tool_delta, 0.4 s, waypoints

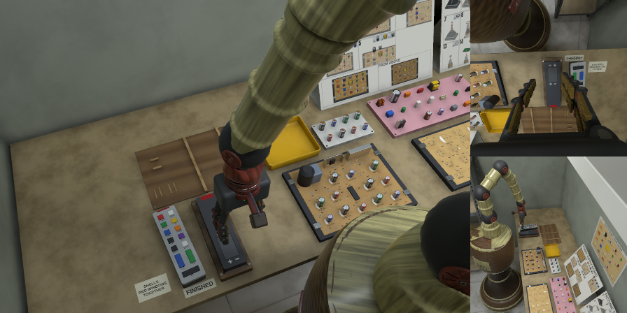R 22 786 406, -1 100 0, -93 -1 -38, 60. Base. Camera 957, 1 80 60, 100 -2 0

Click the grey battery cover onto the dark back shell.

R504497491500500500500 B500500500
